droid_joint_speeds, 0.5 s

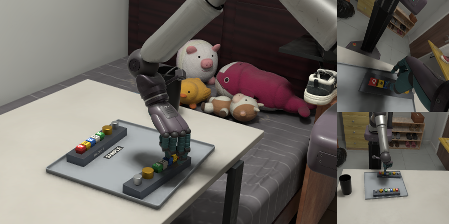R joints -8 60 4 79 13 75 -161, 473 117 61, 0 0 -100, -97 26 0, 16, tips 15 25 124, 15 69 126, 6 44 74, -10 40 66, -22 39 59. Torso joints 813. Base. Camera -109 1058 675, 49 -77 -41, -83 -56 5

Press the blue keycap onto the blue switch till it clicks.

[0.01, -0.01, 0.01, -0.01, -0.01, 0.02, 0.01, 0.83, 0.000, 0.000, 0.000, 0.000, 0.000, 0.000, 0.000, 0.000, 0.000, 0.000, 0.000, 0.000, 0.000, 0.000, 0.000, -0.001, 0.000, 0.000, 0.000]
